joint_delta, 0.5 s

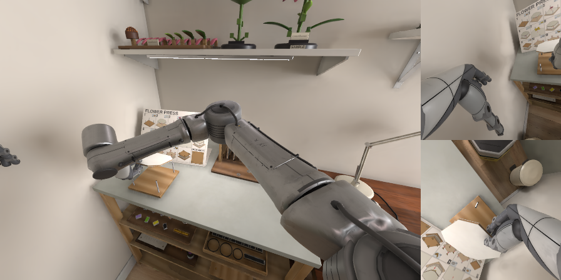R joints 94 27 -84 97 69 -87 -57, 702 6 162, 80 -41 -44, -32 31 -89, 1, tips 17 41 134, 25 58 135, 6 59 135, -11 47 60. L joints 95 85 -73 104 -94 72 -137, 602 300 305, 0 0 -100, -100 0 0, 104, tips 9 10 133, 25 -112 135, 6 -113 135, -11 -113 131. Torso joints 686. Base. Head -27 30. Camera 137 -38 559, 77 -39 -51, -45 -89 0

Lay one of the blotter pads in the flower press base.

R483494487510477513501499t501516495i498494498m500496498r500500500 B500500500
